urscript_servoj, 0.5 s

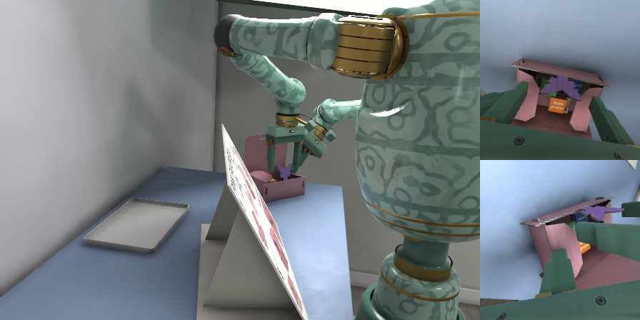R joints 64 20 -85 82 100 -58 67, 459 40 75, -2 59 -81, -3 81 59, 0. L joints 100 23 -123 103 106 -68 100, 424 108 106, 0 0 -100, -3 100 0, 85. Torso joints 378. Base. Camera -517 836 467, 82 -50 -29, -51 -86 5
servoj([1.1245, 0.3543, -1.4896, 1.4359, 1.7409, -1.0153, 1.1644]) # right
rq_move(255) # right
servoj([1.7418, 0.4082, -2.1525, 1.7938, 1.8488, -1.1906, 1.7372]) # left
rq_move(58) # left
set_torso([0.378])
set_base([0.000, 0.000, 0.0000])

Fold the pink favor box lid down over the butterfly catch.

servoj([1.1484, 0.3672, -1.4918, 1.4675, 1.7487, -1.0382, 1.2014]) # right
servoj([1.8006, 0.4156, -2.1074, 1.7445, 2.0570, -1.2833, 1.6358]) # left
rq_move(50) # left
set_base([0.000, 0.000, 0.0003])
